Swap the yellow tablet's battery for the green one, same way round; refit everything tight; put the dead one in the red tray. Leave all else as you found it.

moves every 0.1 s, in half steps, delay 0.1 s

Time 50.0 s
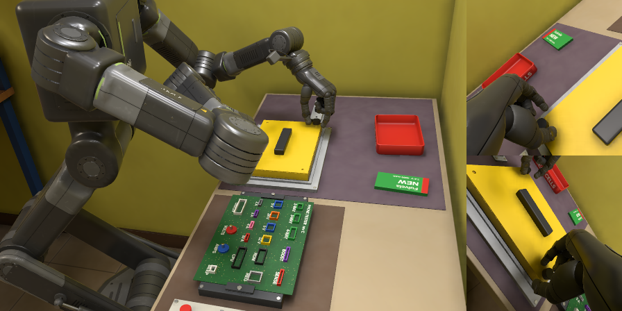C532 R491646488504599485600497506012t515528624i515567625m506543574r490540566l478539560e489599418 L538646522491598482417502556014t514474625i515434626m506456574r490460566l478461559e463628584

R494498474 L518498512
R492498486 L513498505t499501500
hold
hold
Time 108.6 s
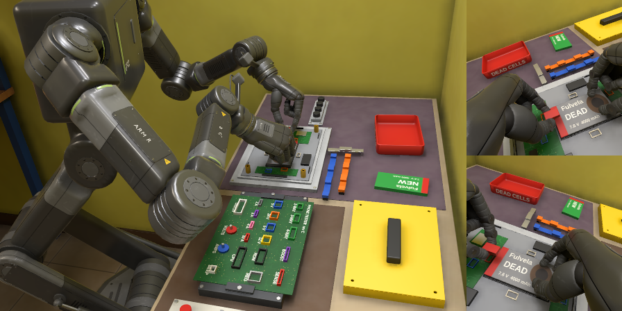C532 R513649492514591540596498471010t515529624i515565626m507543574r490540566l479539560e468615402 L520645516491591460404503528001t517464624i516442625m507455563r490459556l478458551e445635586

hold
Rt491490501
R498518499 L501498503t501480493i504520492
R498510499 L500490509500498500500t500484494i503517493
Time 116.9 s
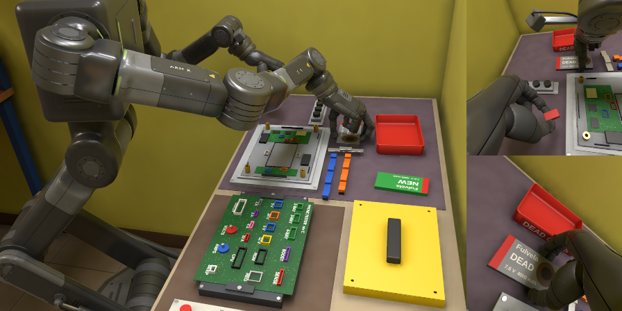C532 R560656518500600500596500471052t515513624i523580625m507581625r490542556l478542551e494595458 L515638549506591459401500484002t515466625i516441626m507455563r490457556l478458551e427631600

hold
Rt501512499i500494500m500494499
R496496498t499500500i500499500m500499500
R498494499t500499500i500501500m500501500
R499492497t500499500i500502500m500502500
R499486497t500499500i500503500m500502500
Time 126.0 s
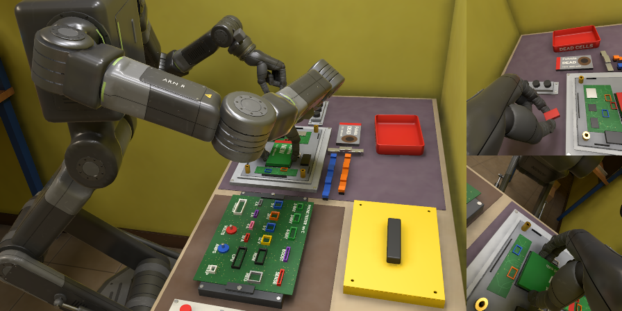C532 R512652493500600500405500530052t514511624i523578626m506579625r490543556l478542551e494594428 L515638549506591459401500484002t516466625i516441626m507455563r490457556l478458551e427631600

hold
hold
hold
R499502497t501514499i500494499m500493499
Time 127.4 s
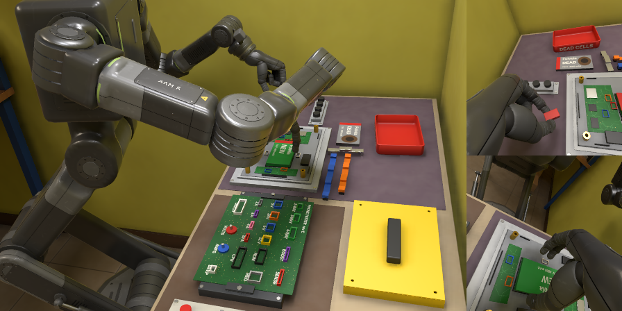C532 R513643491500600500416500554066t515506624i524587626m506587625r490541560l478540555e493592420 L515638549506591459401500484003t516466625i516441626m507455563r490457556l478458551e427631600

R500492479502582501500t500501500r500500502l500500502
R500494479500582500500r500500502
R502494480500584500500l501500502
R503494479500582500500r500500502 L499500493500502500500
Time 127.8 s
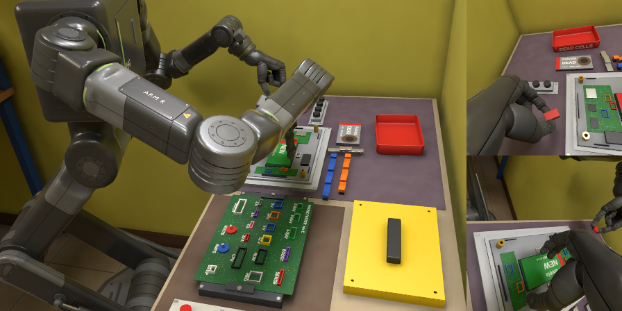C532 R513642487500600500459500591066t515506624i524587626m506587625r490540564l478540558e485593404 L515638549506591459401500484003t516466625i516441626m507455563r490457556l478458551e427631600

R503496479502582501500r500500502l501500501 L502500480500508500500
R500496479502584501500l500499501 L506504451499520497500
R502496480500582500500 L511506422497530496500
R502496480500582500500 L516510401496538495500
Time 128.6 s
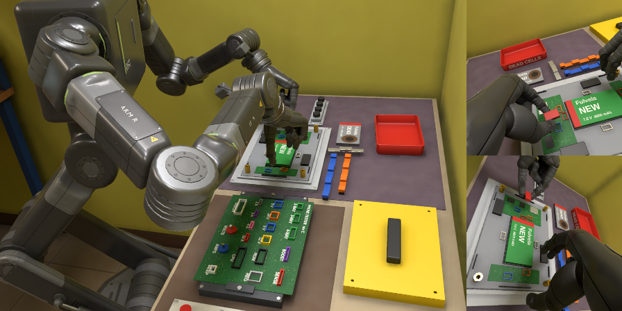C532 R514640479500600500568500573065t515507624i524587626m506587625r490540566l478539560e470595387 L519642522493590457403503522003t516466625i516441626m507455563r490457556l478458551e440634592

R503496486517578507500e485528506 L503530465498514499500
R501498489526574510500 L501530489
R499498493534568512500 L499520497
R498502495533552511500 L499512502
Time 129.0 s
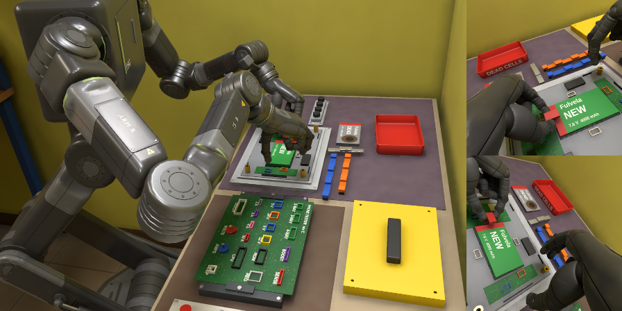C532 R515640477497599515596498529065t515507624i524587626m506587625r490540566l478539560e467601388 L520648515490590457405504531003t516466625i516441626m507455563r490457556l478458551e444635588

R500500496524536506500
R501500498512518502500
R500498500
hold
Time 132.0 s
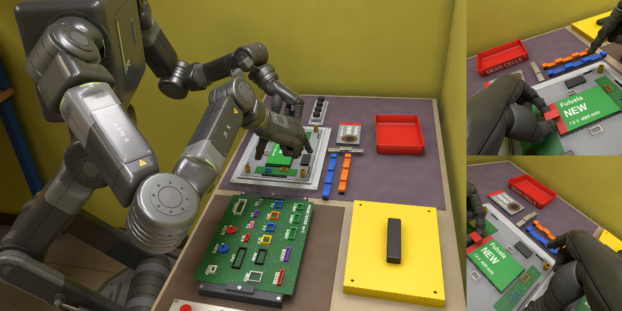C532 R514640477498595530600500506071t515488623i515605624m506544574r490540566l478539560e462606387 L520649516490590457405504531003t516466625i516441626m507455563r490457556l478458551e443635588

R509498487t500516501i500489501 L498508499503500495500
R512498486499502502500t500511500i500487500 L498508499502500496500
R512498486t500510500i500489500 L500508500
R509498489t500512500i500488500 L500506500
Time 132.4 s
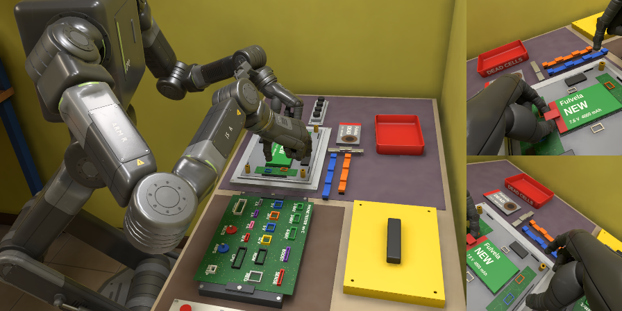C532 R516640475498595530600500506046t515506625i515590625m506544574r490540566l478539560e461605386 L520650516493591459405507531003t516466625i516442626m507455563r490457556l478458551e441635588

Rt500513500i500488500
Rt500510500i500489500
Rt500499500i500498500
Rt501506499i501491499m500500498r500500499l501500499
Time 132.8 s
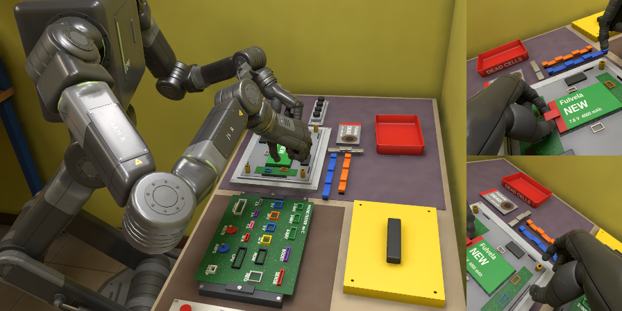C532 R517640473498595530600501506025t515519625i515576625m506544574r490540566l478539560e461604386 L520651515493591459405507531003t516466625i516442626m507455563r490457556l478458551e441635588

Rt500502500i500496500m500500501r500500501l501500500
Rt500505499i500494499m499500500r500500499
Rt501513497i501487497m500500498r500500497l500500498 Lt499491497
Rt499500500i500501500m500500501r500500501l499500500 L500500500t500496499i501504499
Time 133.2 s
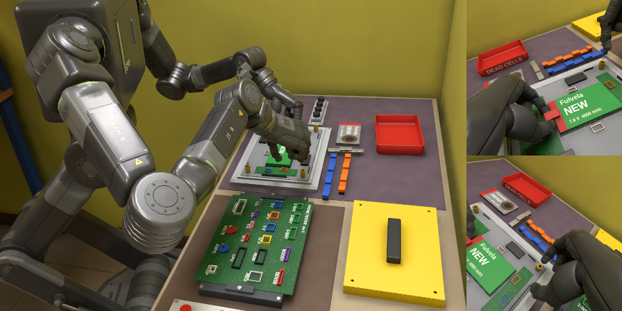C532 R517640473498595530600501506019t515523624i516570625m506543574r490540565l479539559e461604386 L520651516493591459405507531003t516466625i516442626m507455563r490457556l478458551e441635588

Rt499496501i499505501m500500501r500500501l500500501 L500496500t500501500i500499500
hold
L500494500t500502500i500499500
L500492500t500502500i499498500
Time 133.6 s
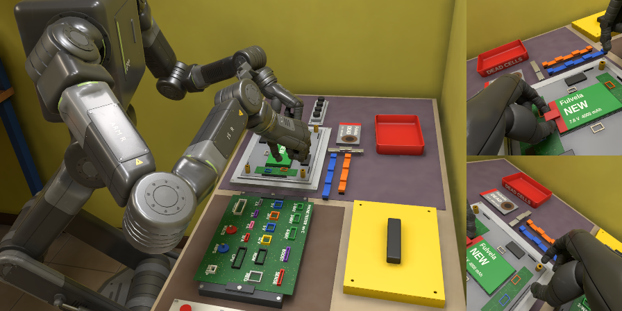C532 R517640473498595530600501506020t515522624i515572625m506543574r490540566l479539560e461604386 L520650516493591459405507531005t516468625i516440626m507455563r490457556l478458551e441635588

L500488500t500503500i499497500
L497484501500494496500t500507500i499492500m500500502r500501502l500500502
L495478502499486490500t500506499m500501507r500502506l501502505
L490478501497476485500m500501505r500501504l500501503
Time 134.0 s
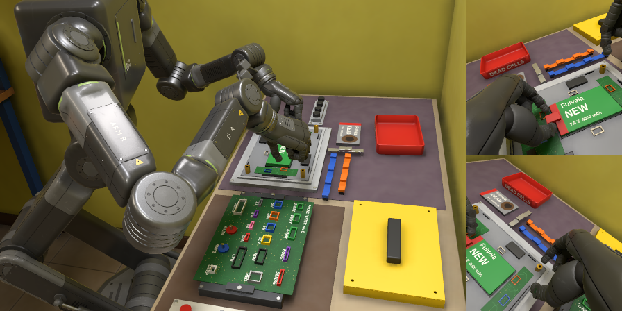C532 R517640473498595530600501506021t514522624i515572625m506543574r490540566l479539560e461604386 L520648516496591459404509528013t516473625i515435626m507456564r490458557l478458552e441635588

L487478502495468479500t499501500m500502505r500503504l501502505
L487482502498468478500m500502504r500502504
L488484500498476483500
L494490499499486490500m500500502r500500502l500500502
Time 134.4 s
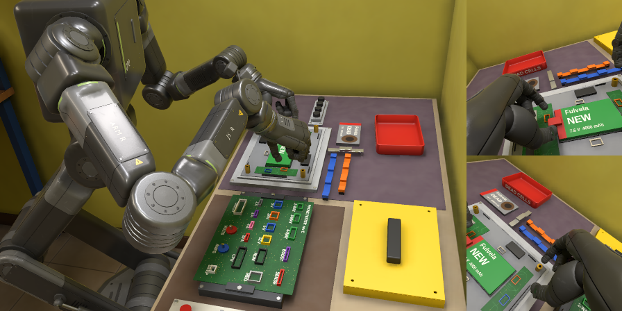C532 R517640473498595530600501506021t514522624i515572625m506543574r490540566l479539560e461604386 L518644516517589458403522508016t515475625i515431626m507458571r490461563l479461558e431639583

Lr500499502
Lm500499501
L502500501500500500500m500499501
Lm500499501
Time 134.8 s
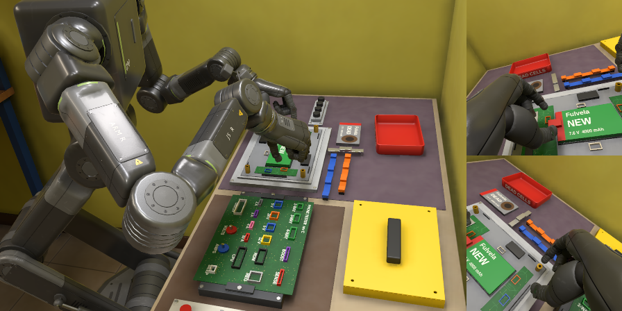C532 R517640473498595530600501506021t514522624i515572625m506543574r490540566l479539560e461604386 L518643516521588458403525504016t515475625i515431626m507458572r490460566l478461559e427641580

Lt501499500i500499500
Lt518493499i500490500m499500508r500500502
Lt542473490i499460495m497485537r499499521l501503506
Lt549454475i507440482m496438551r496469550l496490532
Lt531443460i510446476m498397521r493416542l486453543
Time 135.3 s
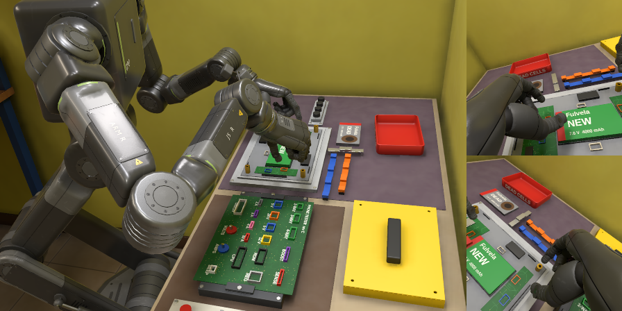C532 R517640473498595530600501506021t514522624i515572625m506543574r490540566l479539560e461604386 L518643516521588458403525504017t547459621i514403625m505451601r490461581l479463564e427641580

Lt500446458i509469480m501413493r493400506l478424522
Lt487465472i506488489r497436485l483431493
Lt495489489i503497497l493465484
Lt497503504i498508507m500508506r501500500l501491493
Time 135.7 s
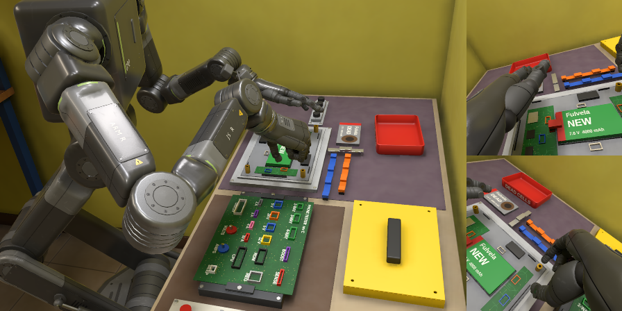C532 R517640473498595530600501506021t514522624i515572625m506543574r490540566l479539560e461604386 L518643516521588458403525504027t561398574i525361601m504353609r483362605l458385593e427641580

Lt496517513i491539525m499548518r501529515l503507505
Lt485529514i491571526m500590497r504573509l509544514
Lt474540506i496576513m502584463r506590471l516573492
Lt468540494i500548501m503548451r505561447l515564464
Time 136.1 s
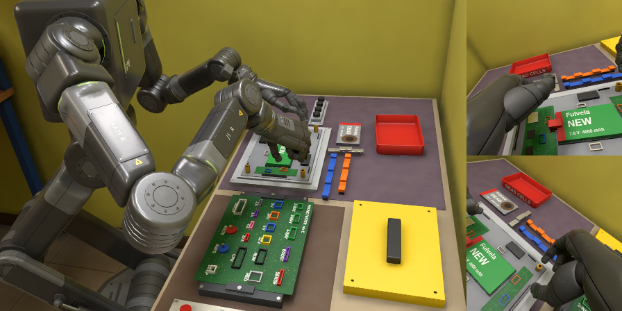C532 R517640473498595530600501506021t514522624i515572625m506543574r490540566l479539560e461604386 L518643516521588458403525504000t550420589i516415629m504429618r486419619l462413604e427641580

Lt477528492r503522460l518528459
Li500504499
Lt495504498i500504499m500501496r500500495l500500493
R503500499 L500500500t498501498i500504499l500500497
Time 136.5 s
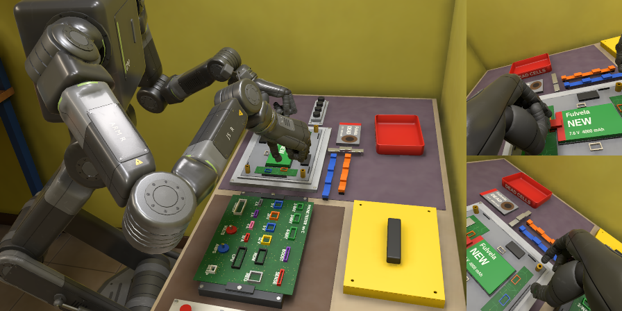C532 R517640473498595530600501506021t514522624i515572625m506543574r490540566l479539560e461604386 L518643516521588458403525504000t522455581i517448626m506456576r490460570l478461562e427641580

R509504491500506500500 L500508500t499501499
R518506480499514497500 L498516499i500502499r500500499
R529510468499524497500 L498518499
R537514461499532497500 L498518499
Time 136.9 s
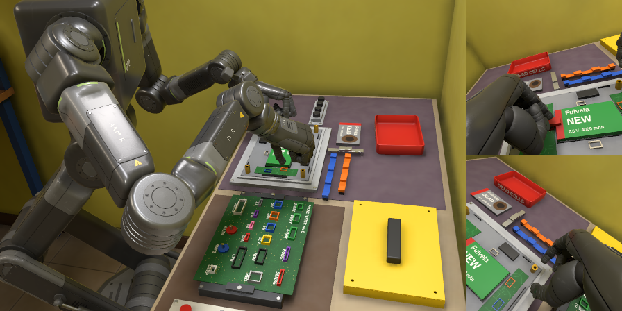C532 R520641471501596530600500499021t514522624i515572625m506543574r490540566l479539560e461604385 L518645516521588458403525504000t521456580i517452624m506456574r490460567l478461560e426641580

R542516457499536497500e499506502 L500518500i500501500
R542518457499534497500 L500520500i500502500
R541524459499524497500 L500518500i500499500
R538528464499514497500 L500522500i500499500
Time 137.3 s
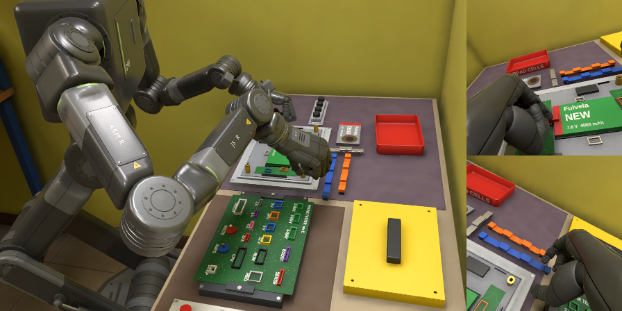C532 R528644462509596528597498476021t514522624i515572625m506543574r490540566l479539560e460605386 L518648515522588458403526504000t521456581i517453624m506456574r490460566l478461559e424641580

R530528471500508500500 L500524500i500501500
R520520481 L498526499i500499501
R512512491500500500500 Li500500501
Li499497501
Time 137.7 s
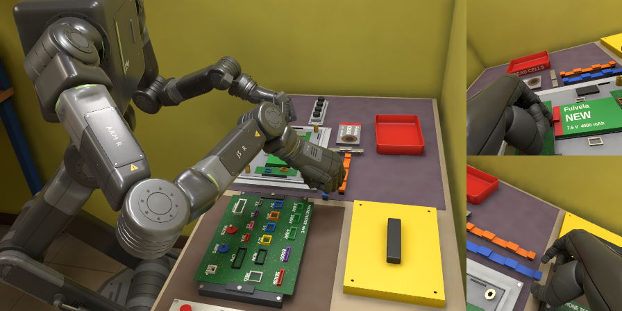C532 R533649457511595528596498471021t514522624i515572625m506543574r490540566l479539560e459606386 L518648515523587457404527504000t521456580i518454624m506456574r490460566l478461559e424641580

L498526499i499497501
Li499499501
Li499497501
Li499497501
Li499498501
R505500503 Li499496501
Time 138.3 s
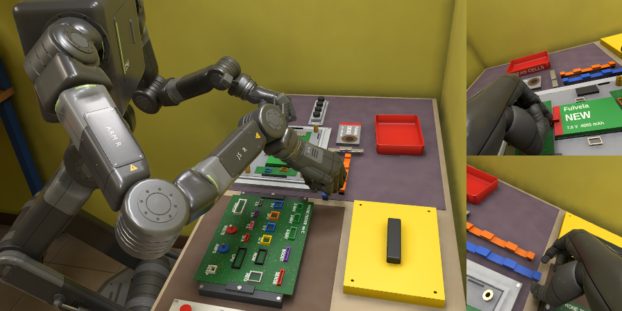C532 R534650456511595528596497472021t514522624i515572625m506543574r490540566l479539560e458606386 L518648515523587457404527504000t521456580i517454624m506456574r490460566l478461559e424641580

hold
Li499497501
R504500500
hold
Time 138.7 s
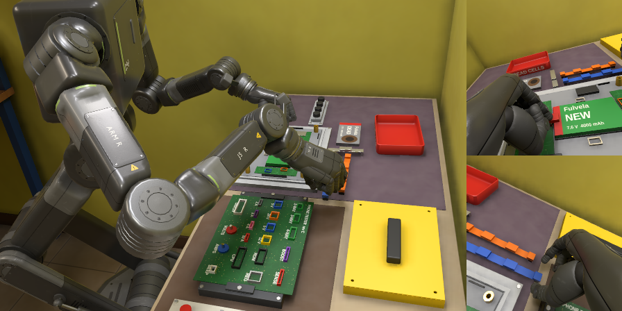C532 R534650457511595528596497472021t514522624i515572625m506543574r490540566l479539560e459607386 L518648515523587457404527504000t521456580i517454624m506456574r490460566l478461559e424641580

Li499495501
R502508501t501506500i500496500 L500526500
R503522499 Li499496501
R503530499t500506500i500496500 Li499496502
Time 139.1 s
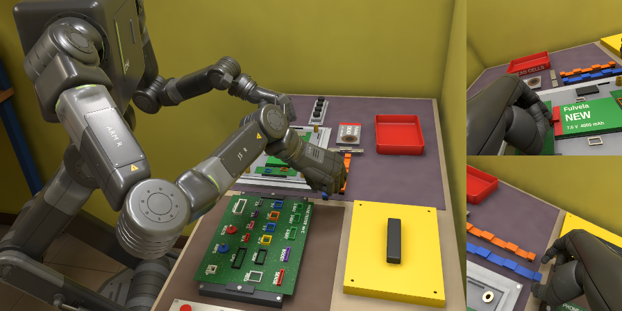C532 R534651457511595528596497472017t515525624i515570625m506543574r490540566l479539560e459607386 L518648515523587457404527504000t521456580i517453624m506456574r490460566l478461559e424641580

R503526499t500505500i500496500 Li499495502
R504514502t500504500i500496500 Li499496501
R502508501t500504500i500496500 Li499498501
R502502501t500504500i500496500 Li499497501
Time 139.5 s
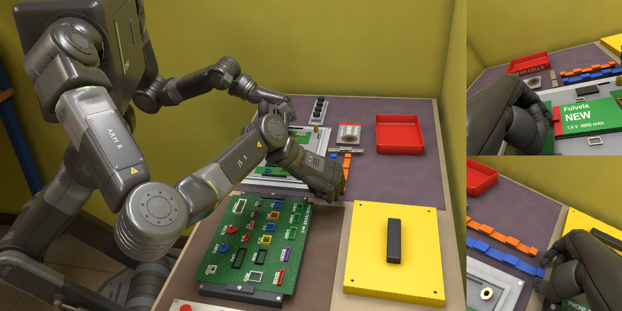C532 R534655457511595528596497472009t515531624i515566625m506543574r490540566l479539560e458609387 L518648515523587457404527504000t521456580i517453624m506456574r490460566l478461559e424641580

Rt500504500i500496500
Rt500504500i500496500 Li500499500
Rt500505500i500495500
Rt500501500i500499500
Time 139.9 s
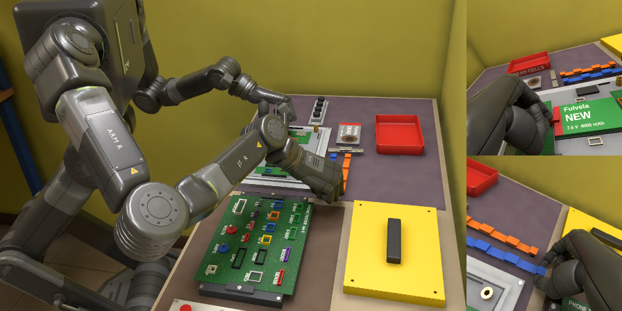C532 R534655457511595528596497472003t515535625i516562626m506543574r490540566l479539560e458609387 L518648515523587457404527504000t521456580i518454624m506456574r490460566l478461559e424641580

Rt500508497i501492497m500500499r500500499l500500499
Rt502516494i503484494m500500497r500500497l500500497 Li500501500
Rt502521491i503480492l501500497
Rm500500497r500500497 Li500502499
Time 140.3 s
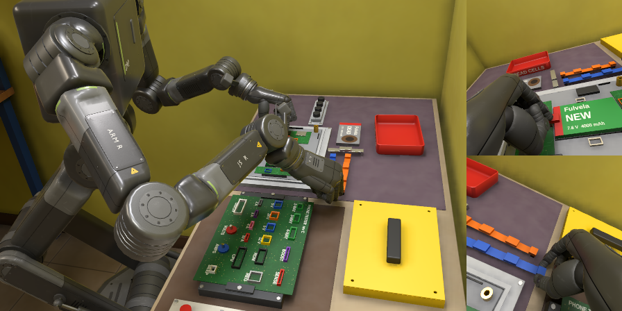C532 R534655457511595528596497472000t515537624i516560625m506544572r490540564l479539558e458609387 L518648515523587457404527504000t521456580i518454624m506456574r490460566l478461559e424641580

Rt502520492i504480492m500500497r500500498l501499497 Li500504498
hold
Li500503499
Li500503499
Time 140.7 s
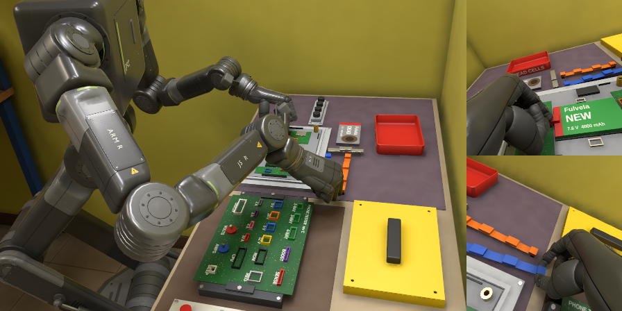C532 R534655457511595528596497472000t515537624i518560625m506544569r490540561l479538555e458609387 L518648515523587457404527503000t521456580i518455623m506456574r490460566l478461559e424641580

Li501505498
Rl501500500 Li501506498
hold
Li501505498
Li501504498
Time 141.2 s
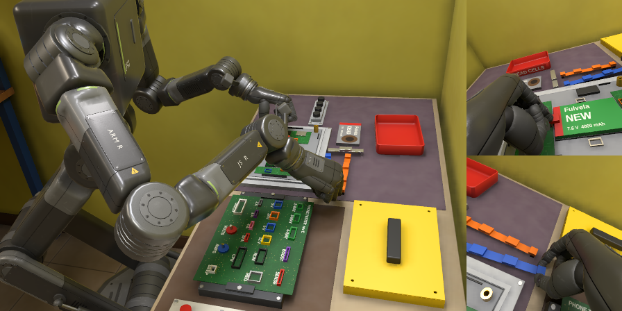C532 R534655457511595528596497472000t515537624i518560625m506544569r490540561l480538555e458609387 L518648515523587457404527504000t521456580i518456623m506456574r490460566l478461559e424641580

hold
Li500501499
hold
hold
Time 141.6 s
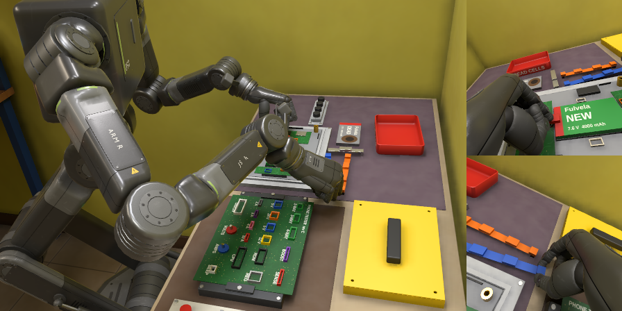C532 R534655457511595528596497472000t515537624i518560625m506544569r490540561l480538555e458609387 L518648516523587457404527503000t521456580i518455623m506456574r490460566l478461559e424641580

Li499502499
hold
R502494501 L496524500
R502484501 L496520500i500503499
R499464502505500498500 L496514500
R492450507513500498500e496480482 L497508501i501505498
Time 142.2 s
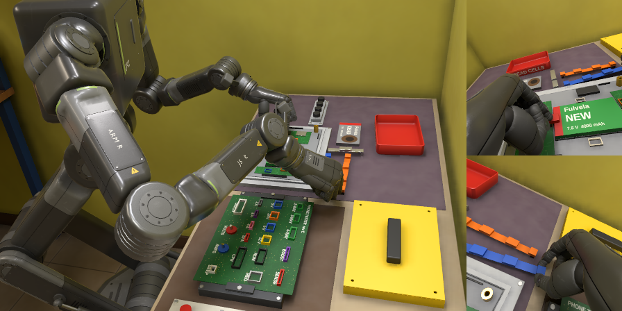C532 R534654457511595528596497472000t515537624i518560625m506544569r490540561l480538555e458608387 L518648515523588457404527504000t521456580i518454624m506456574r490460566l478461559e424641580

R475450525514500496500e495486488 L498498504i501507497
R456464547509500496500 L496490507
R438482566 L498482515i501506497
R429492575502500501500 L498480524i499495502
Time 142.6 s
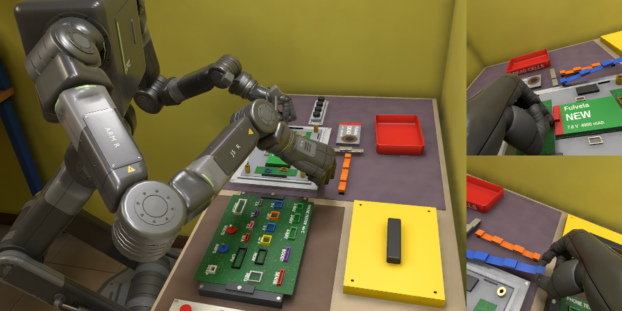C532 R530645461513593535596497471000t515537624i518560625m506544569r490540561l480538555e457607385 L518648516521588458403525504000t521456580i519460621m506456574r490460566l478461559e424641580

R426498576 L499482536i498492504
R427502570 L497486542
R433506555e501534535 L497490539
R441508541e496526523 L498494533
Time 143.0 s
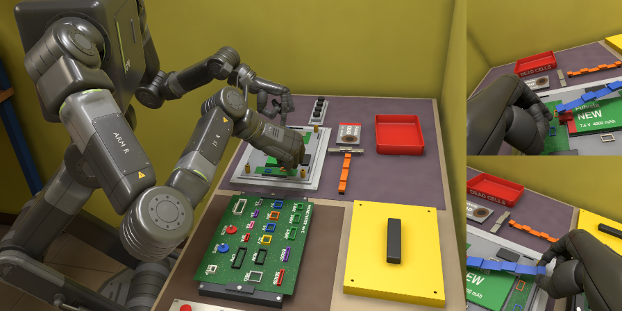C532 R515644476513593536596498471000t513538624i518560625m506544569r490540561l480538555e458615393 L517644522521588458403525504000t521456580i517453624m506456574r490460566l478461559e424639586

R454508525e494518515 L498496524
R470506513 L498498515
R485504506 L501498507
hold
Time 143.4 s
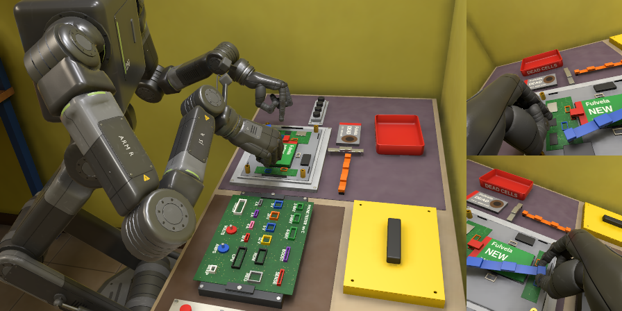C532 R505646482513593535596497471000t513538624i518560625m506544569r490540561l480538555e457619397 L517643528521588458403525504000t521456580i517453624m506456574r490460566l478461559e423636591

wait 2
L500500500
hold
R499500497 L500502500
hold
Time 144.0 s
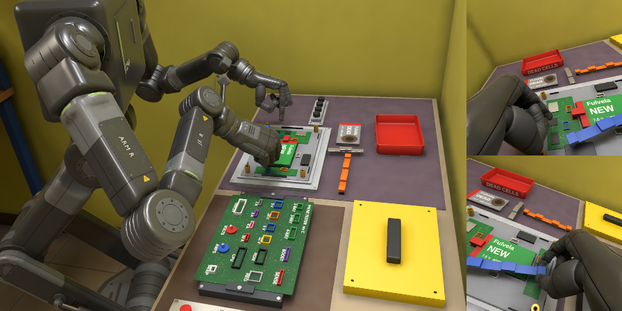C532 R505646482513593536596498471000t513538624i518560625m506544569r490540561l480538555e457619397 L517643528521588458403525504000t521456580i517453624m506456574r490460566l478461559e423636591

hold
hold
R500498500499510502500
R497496501500520504500
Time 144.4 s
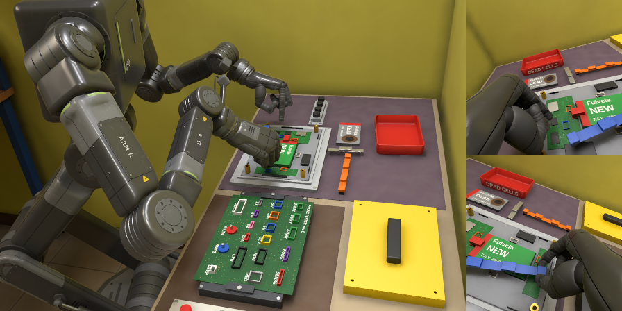C532 R504646482513593536596498471000t513538624i518560625m506544569r490540561l480538555e456619397 L517643528521588458403525504000t521456580i517453624m506456574r490460566l478461559e423636591

R496496503500530504500 L499500497
R498498504499534506500 L498500495
R498508504497526505500 L496500486
R499516502498516504500 L495502479
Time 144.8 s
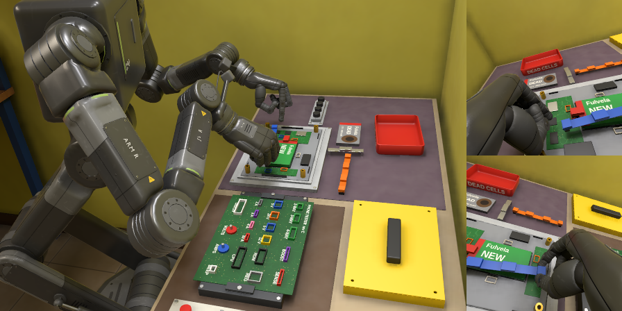C532 R504646482516593533589500454000t513538624i518560625m506544569r490540561l480538555e458624404 L517643527521588458403525504000t521456580i517453624m506456574r490460566l478461559e423637590

R500520500 L494504474
R501518498 L494506474
R501516498 L493508480
R500512500 L496512486
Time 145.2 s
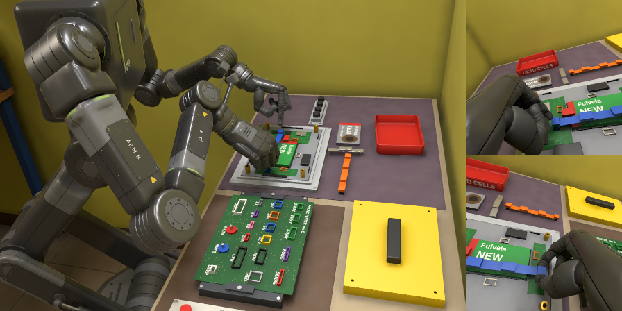C532 R504649482517594531585501448000t513538624i518560625m506544569r490540561l480538555e457626407 L515644523521588458403525504000t521456580i517453624m506456574r490460566l478461559e422638586

R500506500e502498496 L498518492
R500502500e504498497 L499520497
R500504500e501498498 L500520500
R500504500 L500518500i500501500
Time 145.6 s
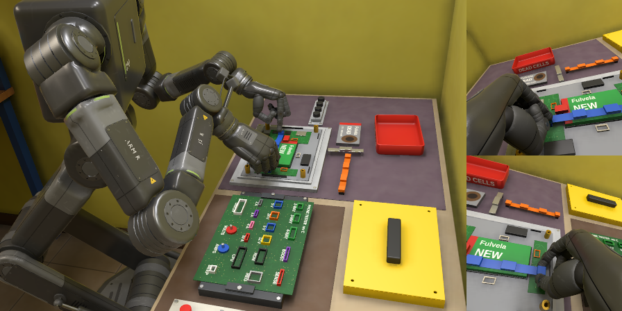C532 R504651482517594531586501448000t514538624i518560625m506544569r490540561l480538555e457626406 L515648521521588458403525504000t521456580i517453624m506456574r490460566l478461559e420639585

R500508500 L500518500
R500510500 L500522500i500499500
hold
hold
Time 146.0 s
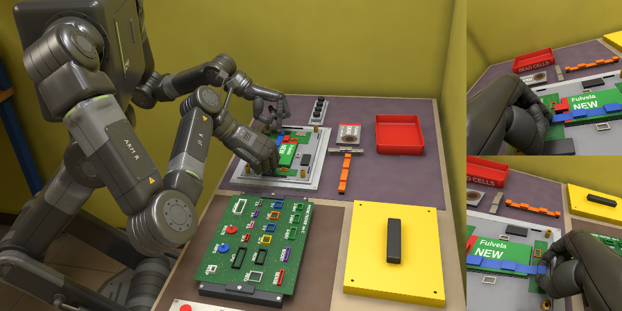C532 R504651482518593531585501448000t514538623i518560625m506544569r490540561l480538555e456626406 L515648521523588458404527504000t521456580i518454624m506456574r490460566l478461559e419639585

Li500499500
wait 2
R501504498t502510497i501489497l499500500 L498508499
R501502498t500501500i500499500l500500501 L503494499
R500498500t500499500i500501500l501500500 L518478501i499498501
R500492500t499498500i499501500l501500500 L535466503i499498501
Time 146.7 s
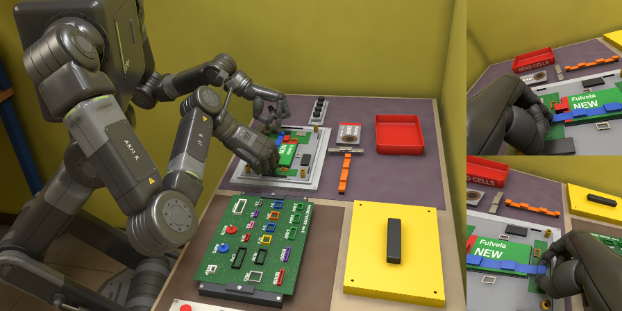C532 R504651482517594531586501448000t514537624i519561626m506544569r490540561l479538555e456626406 L515648521521588458403525504000t521456580i518454624m506456574r490460566l478461559e420639585

R505476498t500498500i500501500 L546472507
R514460492500498500500t500498500i500502500 L548486508
R542464478498492499500t501490500i499508499m500500502r500500502l500500501 L534494505
R572478460494484499500t501488500i498509499m500500504l500500502e522456455
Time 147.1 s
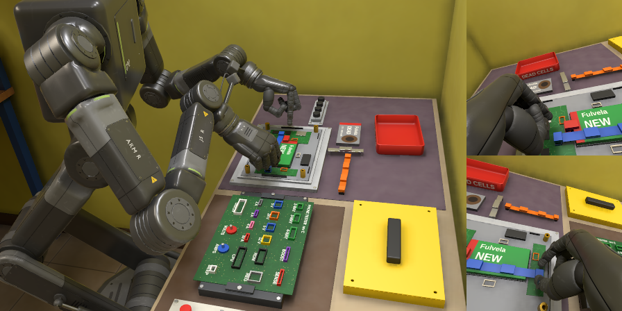C532 R505647482517594531586501449004t514535624i519564626m506544569r490540561l479538555e458625407 L523644522521588458403525504000t521456580i517452624m506456574r490460566l478461559e430639585

R595492447494478499500i498506500m500500504r500500502e521444441
R602496444494476499500t500495500i498502500m500500503r500500502l500500502e517444445
R600502443494476499500e511452456 L500498500
R596504446495480497500i499500500m500500501r500500502e509458466
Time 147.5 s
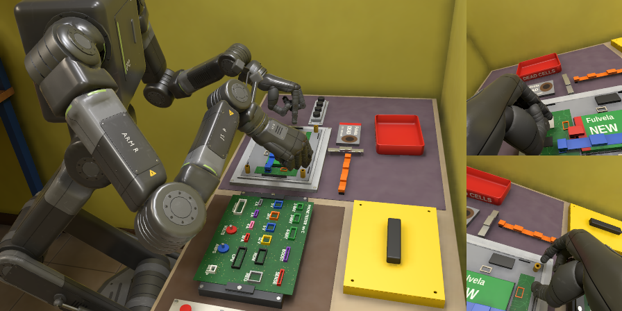C532 R522645473513595529592499461019t515523624i516572625m506543573r490540564l479538557e462616397 L525643522521588458403525504000t521456580i517452624m506456574r490460566l478461559e431639584

R581514456496486498500l500501501
R568520464t500499500
R549522472l500501501
R534516480
